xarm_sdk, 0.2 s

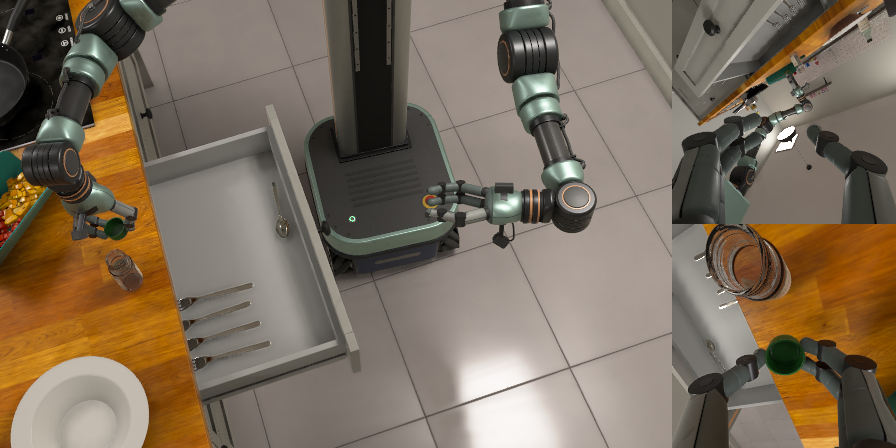R 433 -615 983, 2 14 -99, -19 -97 -14, 33, tips 0 -26 145, 12 25 147, -12 24 146. L 571 -35 1058, -30 -95 -7, 77 -29 57, 50, tips 0 34 146, 12 -33 147, -12 -33 147. Camera 1188 -280 2265, -46 5 -89, 21 98 -6
right.set_servo_cartesian([433.2, -614.8, 983.2, -172.0, 0.5, -10.8])
right.set_gripper_position(224)
right.move_thumb(0.0, -25.9, 145.3)
right.move_index(11.5, 25.1, 147.0)
right.move_middle(-11.5, 23.8, 146.4)
left.set_servo_cartesian([571.3, -34.9, 1057.7, 97.3, 54.6, -11.7])
left.set_gripper_position(335)
left.move_thumb(0.0, 34.1, 145.8)
left.move_index(11.5, -32.9, 147.0)
left.move_middle(-11.5, -32.6, 146.5)

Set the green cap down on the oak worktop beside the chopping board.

right.set_servo_cartesian([431.2, -658.5, 974.6, -178.1, 0.4, -14.4])
right.set_gripper_position(124)
right.move_thumb(0.0, -12.2, 141.3)
right.move_index(11.5, 13.1, 143.8)
right.move_middle(-11.5, 13.7, 144.3)
left.set_servo_cartesian([571.4, -34.6, 1057.6, 97.3, 54.6, -11.7])
left.set_gripper_position(340)
left.move_thumb(0.0, 34.3, 145.9)
left.move_index(11.5, -32.8, 147.0)
left.move_middle(-11.5, -32.7, 146.5)
